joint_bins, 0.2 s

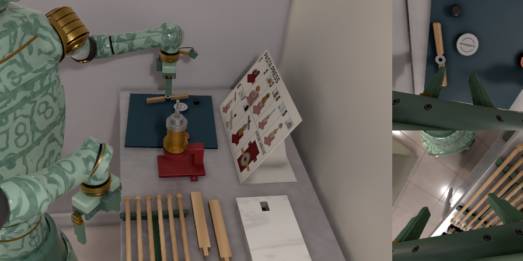R joints 95 8 -110 107 109 -84 124, 348 15 149, 0 0 -100, 0 100 0, 110. L joints -36 35 63 97 96 -124 -144, 103 650 94, 1 -1 -100, 58 -82 1, 45. Torso joints 383. Base. Camera 884 -502 1039, -38 67 -63, 84 54 7

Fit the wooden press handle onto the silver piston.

128 128 128 128 128 128 128 255 135 129 131 102 112 141 133 105 128 128 128 128
